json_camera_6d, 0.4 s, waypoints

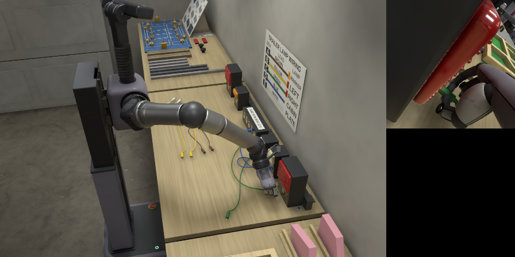R 307 249 1333, 30 76 58, 10 58 -81, 1, tips 16 29 90, 16 48 92, 6 38 52, -9 37 47. Base. Camera 1845, -4 -81 -59
{"arm": {"position": [0.307, 0.249, 1.333], "rotation": [0.950, -0.296, -0.098, 0.097, 0.578, -0.810], "gripper": 0.001, "thumb": [0.016, 0.029, 0.090], "index": [0.016, 0.048, 0.092], "middle": [0.006, 0.038, 0.052], "ring": [-0.009, 0.037, 0.047]}, "base": [0.000, 0.000, 0.000]}

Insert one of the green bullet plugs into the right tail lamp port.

{"arm": {"position": [0.313, 0.248, 1.333], "rotation": [0.962, -0.266, -0.055, 0.113, 0.577, -0.809], "gripper": 0.000, "thumb": [0.018, 0.041, 0.084], "index": [0.018, 0.036, 0.085], "middle": [0.006, 0.038, 0.052], "ring": [-0.009, 0.037, 0.047]}, "base": [0.000, 0.000, 0.000]}
